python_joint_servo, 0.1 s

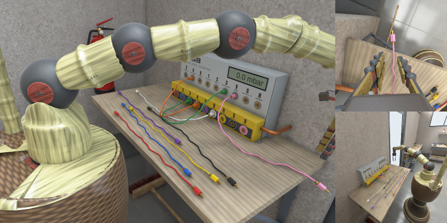R joints 44 65 4 36 5 80 36, 630 -555 112, -2 13 -99, -99 -15 0, 30. Torso joints 252. Base. Camera -176 -565 527, 68 59 -43, 66 -75 4
arm.servo_j([0.772, 1.143, 0.073, 0.626, 0.080, 1.400, 0.632])
arm.gripper.move(0.030)
torso.move(0.252)
base.move(0.000, 0.000, 0.000)

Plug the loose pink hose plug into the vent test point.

arm.servo_j([0.770, 1.136, 0.076, 0.633, 0.079, 1.395, 0.633])
base.move(-0.001, -0.027, 0.000)
